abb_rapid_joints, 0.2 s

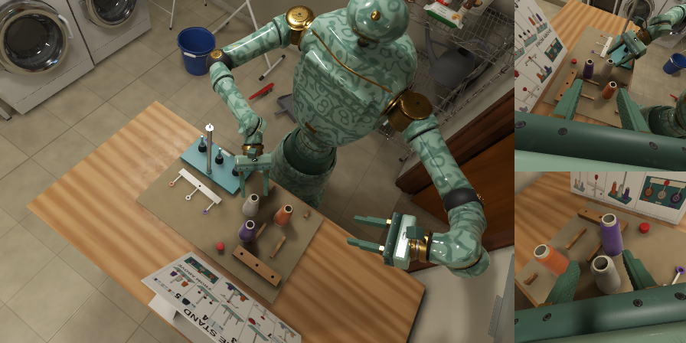R joints 81 22 -81 99 -144 51 16, 567 79 129, 47 67 -57, 82 -57 1, 62. L joints 88 67 -47 80 -89 107 -83, 532 355 338, 28 -77 -57, -94 -34 0, 50. Torso joints 285. Base. Camera 919 269 994, -42 -24 -88, -71 69 15
T_ROB_R: MoveAbsJ [81.4,21.9,-81.1,98.8,-144.1,50.6,16.1], vmax, fine, tool0;
T_ROB_R: g_MoveTo 61.9;
T_ROB_L: MoveAbsJ [88.0,67.0,-46.8,79.8,-89.1,106.8,-83.3], vmax, fine, tool0;
T_ROB_L: g_MoveTo 50.0;
Set_torso [285.2];
Set_base [0.0,0.0,0.0];

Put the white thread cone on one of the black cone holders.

T_ROB_R: MoveAbsJ [78.7,19.8,-81.7,95.2,-145.5,48.7,16.1], vmax, fine, tool0;
Set_base [0.0,-0.2,0.0];
